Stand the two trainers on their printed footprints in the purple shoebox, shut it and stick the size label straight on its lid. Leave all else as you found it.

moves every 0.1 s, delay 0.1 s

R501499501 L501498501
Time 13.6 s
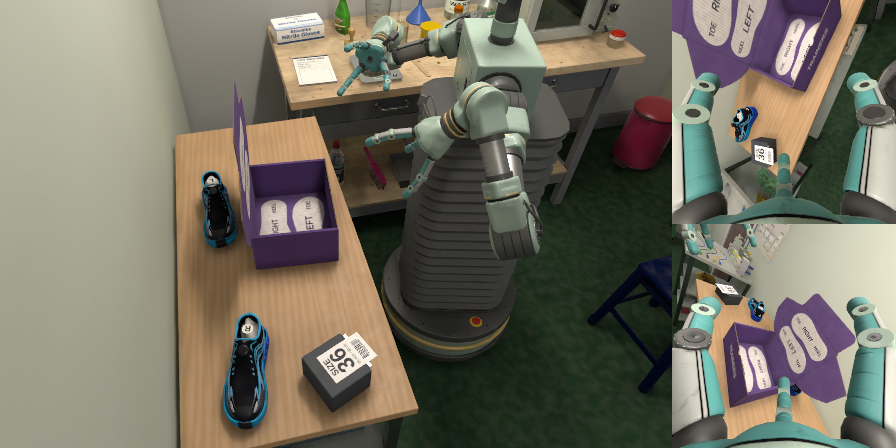C546 R511676559461507408409483537142t500418647i571541647m429541647e530721663 L532684480434573517547523585142t500582647i571459647m429459647e591696433

R501496501 L501496501
R501490501e500492500 L501490501e500491500
R502480501e500483500 L502481501e500483500
R502471502e500474500 L502471501e500473500
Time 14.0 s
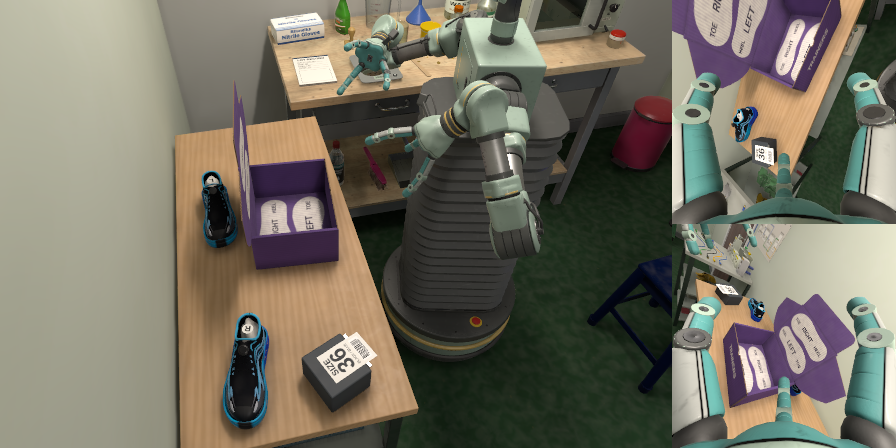C546 R511674559461507408409483537142t500418647i571541647m429541647e529720663 L531683480434573517547523585142t500582647i571459647m429459647e591695433

R502466502e498468500 L502465501e500467499
R502468501e498470500 L502468502e500469499
R501471501e499472500 L501471502e500472500
R501474501e501476500 L501474501e500476500
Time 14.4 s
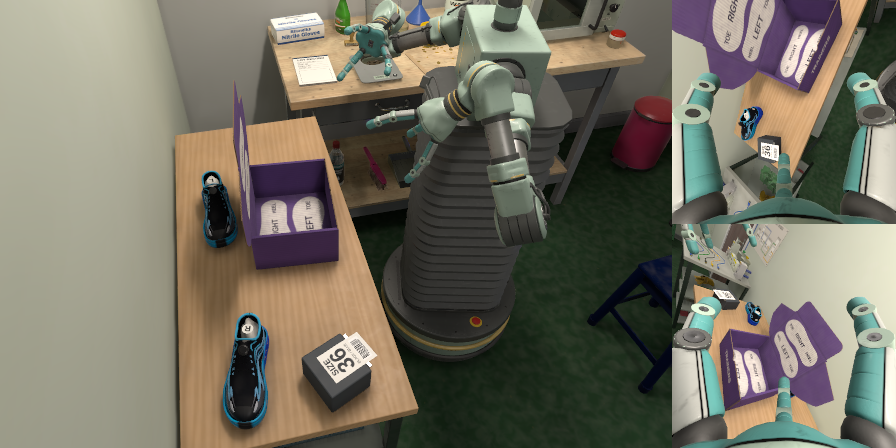C546 R511663559461507408409483537142t500418647i571541647m429541647e529709663 L532672480434573517547523585142t500582647i571459647m429459647e591684432

R501474501e501476500 L501473501e500475500
R502474501e501477500 L501474501e500476500
R502479501e504481500 L502479501e500481501
R502487501e504489500 L502487501e500490502
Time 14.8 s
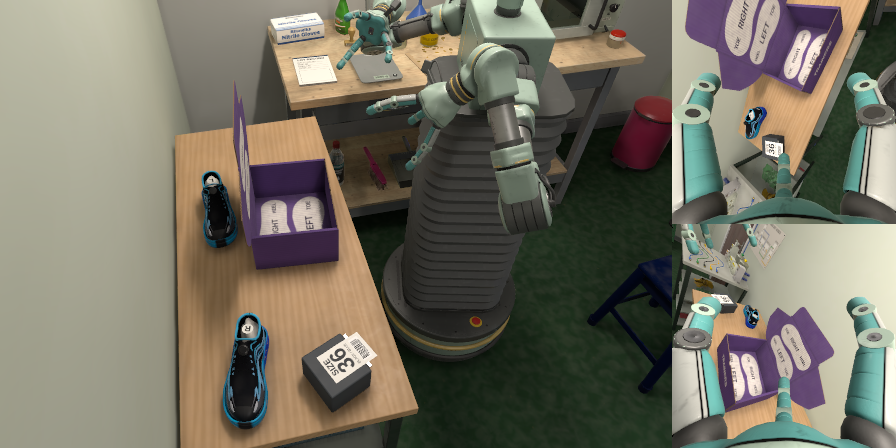C546 R511654559461507408409483537142t500418647i571541647m429541647e529698663 L531662480434573517547523585142t500582647i571459647m429459647e592673432

hold
hold
hold
hold
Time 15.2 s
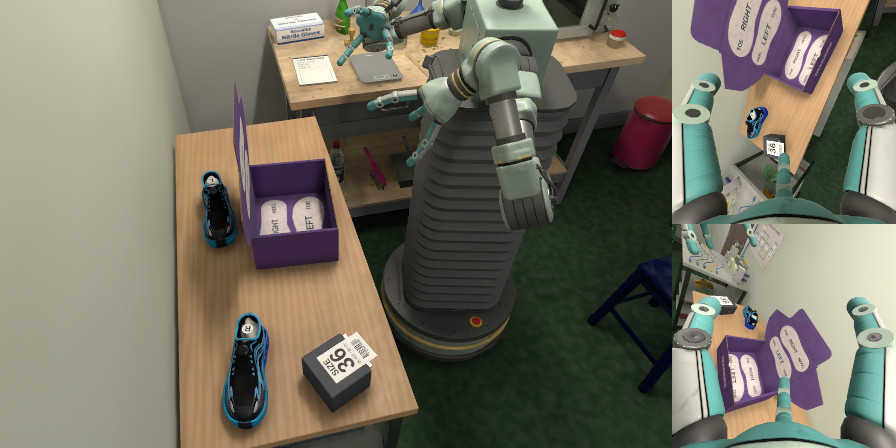C546 R511653559461507408409483537142t500418647i571541647m429541647e530698663 L532661480434573517547523585142t500582647i571459647m429459647e592673433

hold
hold
B500499503
B501497510
B502495520
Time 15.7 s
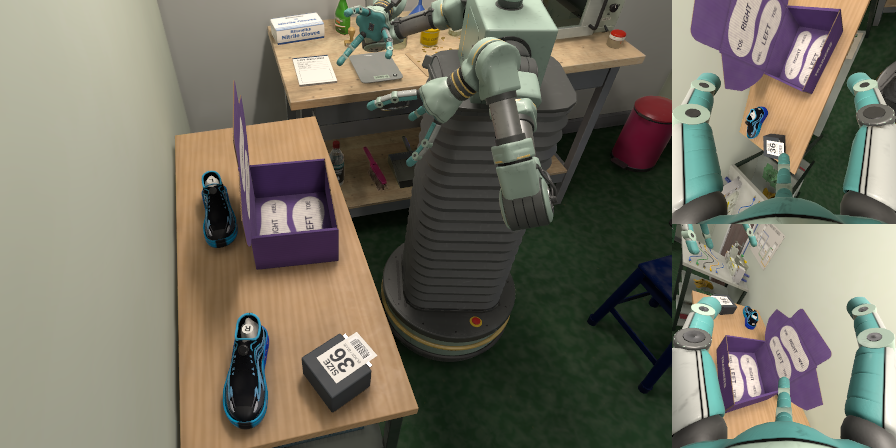C546 R511653559461507408409483537142t500418647i571541647m429541647e530698663 L532661480434573517547523585142t500582647i571459647m429459647e592672433

B504493530
B505490539
B505488548
B506486556
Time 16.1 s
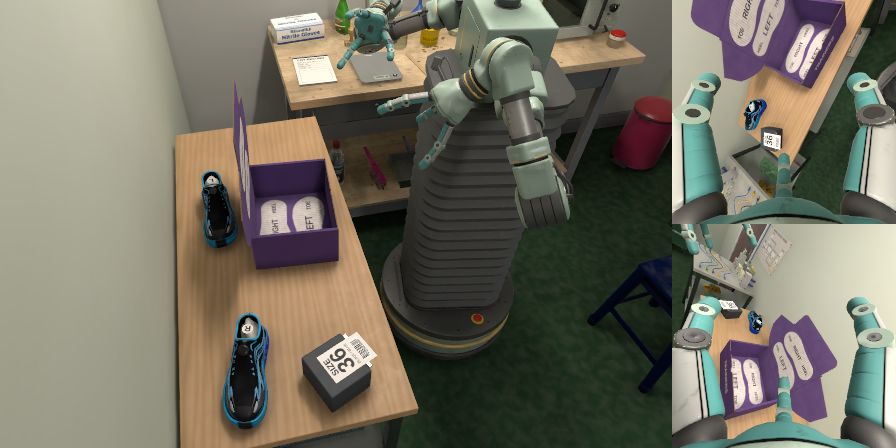C546 R512653553470507405406483529142t500418647i571541647m429541647e519698658 L539661476433573511539523589142t500582647i571459647m429459647e606672435

B507484563
B508482570
B509481575
B510480580
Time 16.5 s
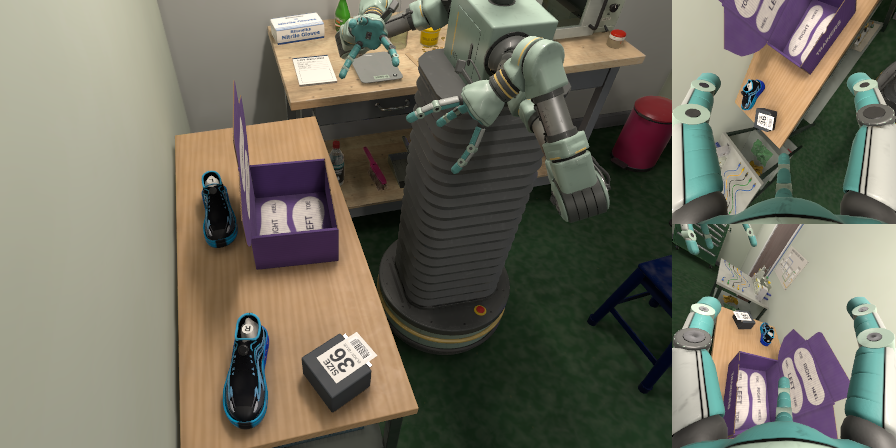C546 R515653542487507401402483511142t500418647i571541647m429541647e502698645 L556661471432573498522523595142t500582647i571459647m429459647e629672443

B511479584
B511478587
R501498502 B511478589
B511478590
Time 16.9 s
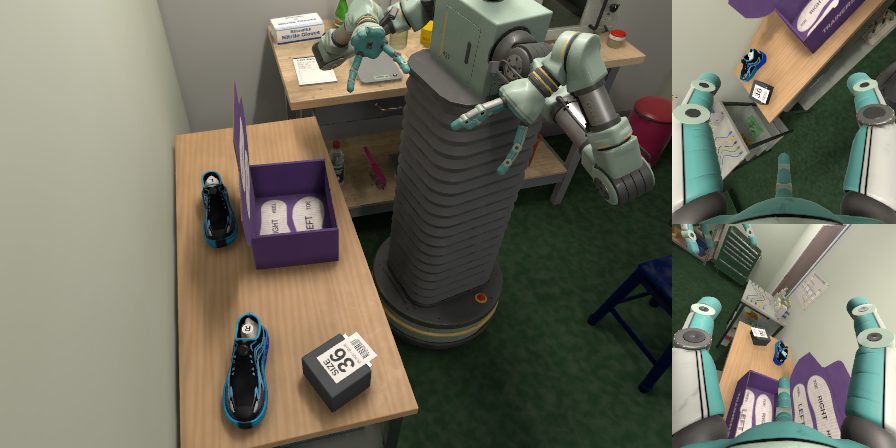C546 R521653529510507401402483488142t500418647i571541647m429541647e485698626 L577661469434573483500523597142t500582647i571459647m429459647e656672459

B511478590
B510478588
B510479585
B510480582
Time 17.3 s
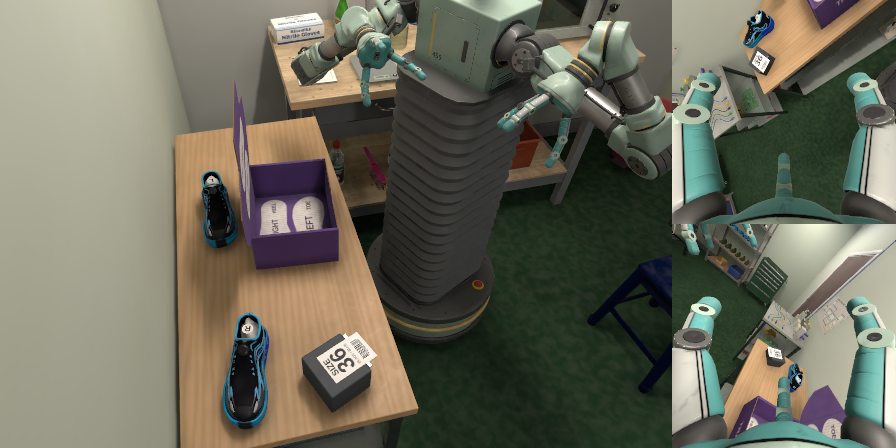C546 R530653518532507405407483467142t500418647i571541647m429541647e474697608 L597661472439573469479523595142t500582647i571459647m429459647e674672476

B510481577
B508482572
B508483566
B507485559
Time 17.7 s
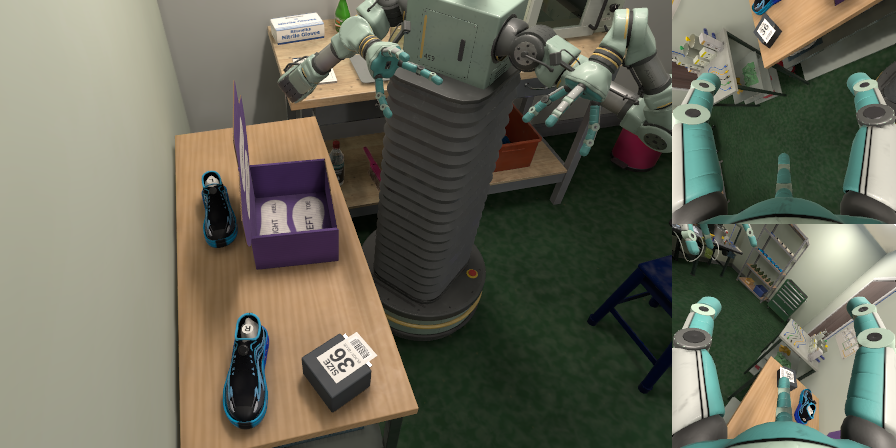C546 R541653508553507416417483446142t500418647i571541647m429541647e466697580 L618661480449573455457523587142t500582647i571459647m429459647e693672505

B506487551
B504489542
B503491534
B503494524
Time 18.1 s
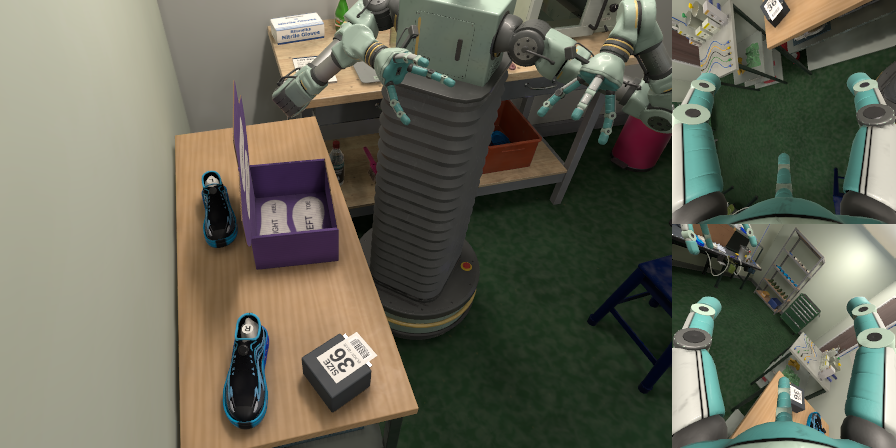C546 R549653504564507424426483435142t500418647i571541647m429541647e465697566 L629661486455573449445523580142t500582647i571459647m429459647e699672520

B502497515
hold
hold
hold
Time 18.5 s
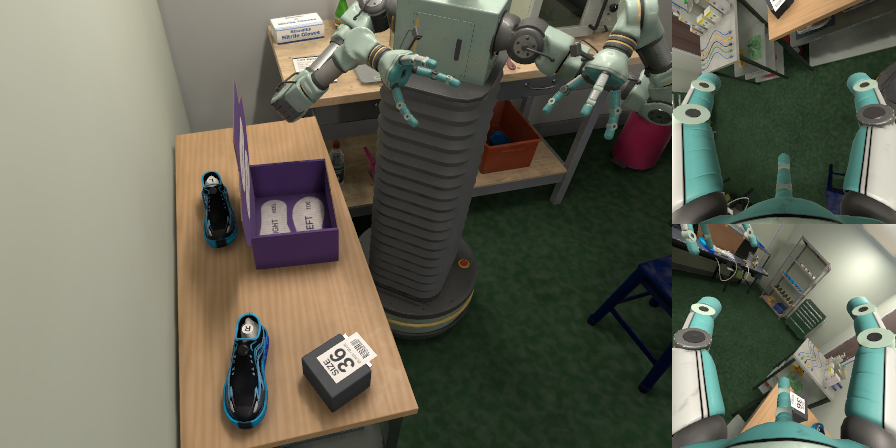C546 R551653503567507426428483433142t500418647i571541647m429541647e465697563 L632661488457573447442523578142t500582647i571459647m429459647e700672523

hold
hold
hold
hold
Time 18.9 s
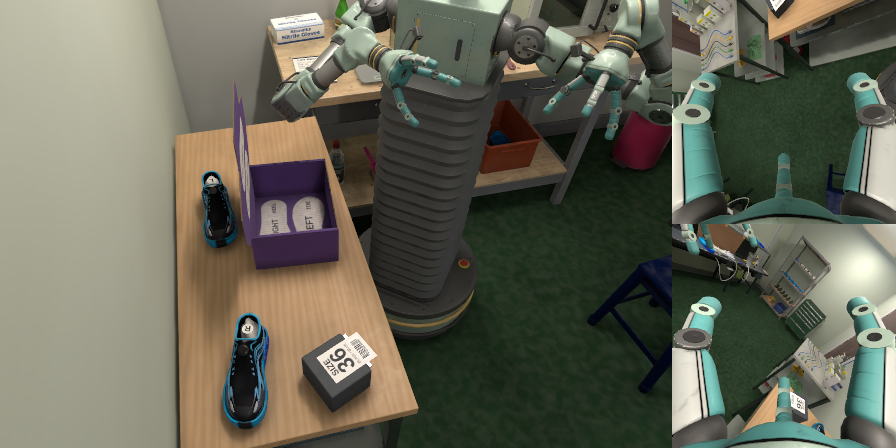C546 R552652503567507426428483433142t500418647i571541647m429541647e465697563 L632661488457573447442523578142t500582647i571459647m429459647e700672523

hold
hold
R492498503498500505500t500501500i499500500m501500500
R481497506495499511500t500505502i493496503m507496503
R465496511492499519500t500503500i498499500m502499500
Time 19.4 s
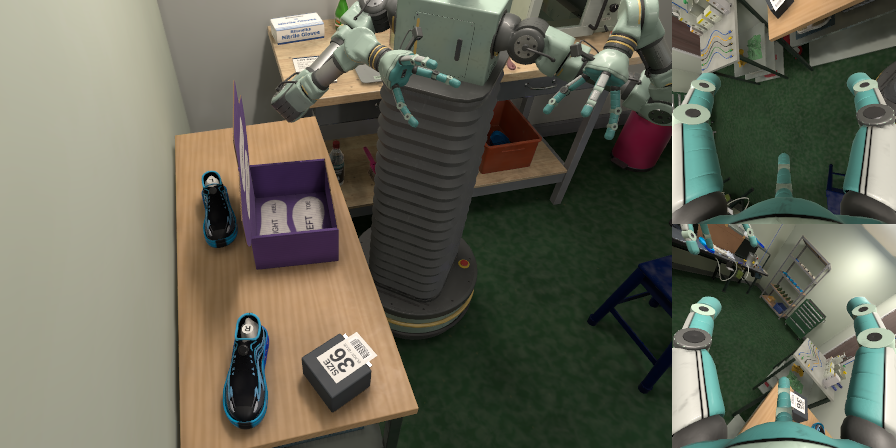C546 R551653503567508426428482433142t500418647i571541647m429541647e464697563 L632661488457573447442523578142t500582647i571459647m429459647e700672523

R454496517489498524500t500505501i494496502m506496502
R445496525488498528500t500499499i502501499m498501499
R442497531488497529500t500504501i495497501m505497501e456466564
R442498536489496528500t500498499i503502498m497502498e462470571
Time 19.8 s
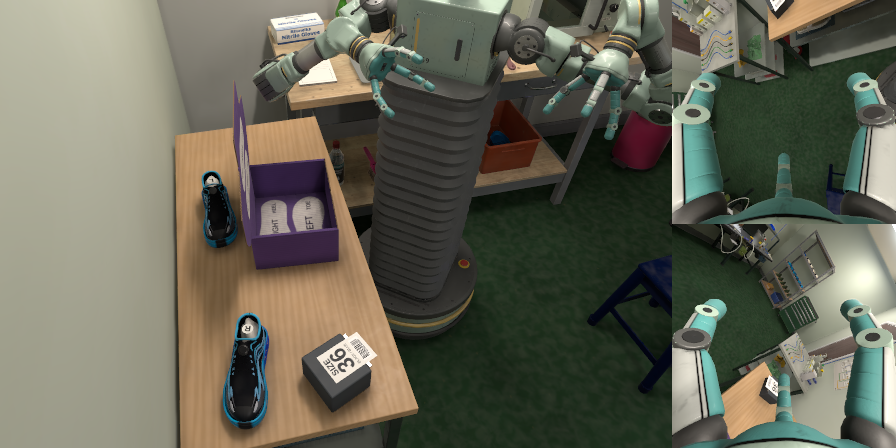C546 R537652508565516426438456435136t500423648i566538648m434538648e450686576 L632661488457573447442523578142t500582647i571459647m429459647e700672523

R444499539490496527500e471476573
R445501541491496526500
R446501542491496525500
R446503542492495524500
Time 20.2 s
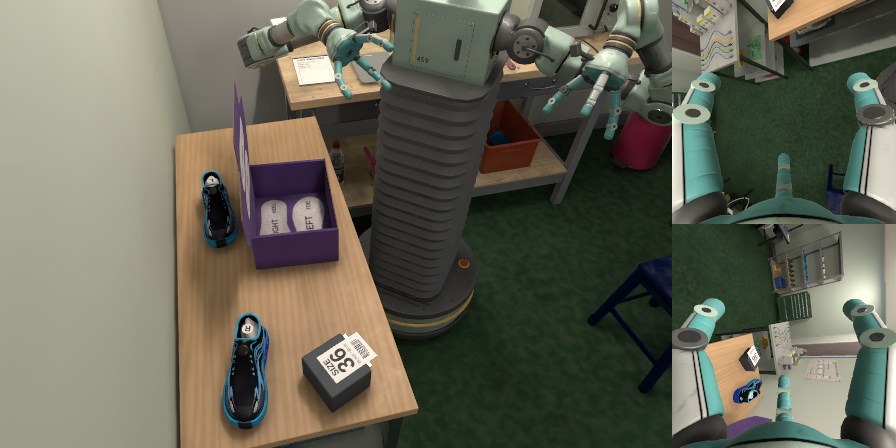C546 R517652520561528426459431441141t500422647i568539647m432539647e438676602 L632661488457573447442523578142t500582647i571459647m429459647e700673523

R447504543493494523500
R450504542494494521500
R454504541494494520500
R460505537495495518500
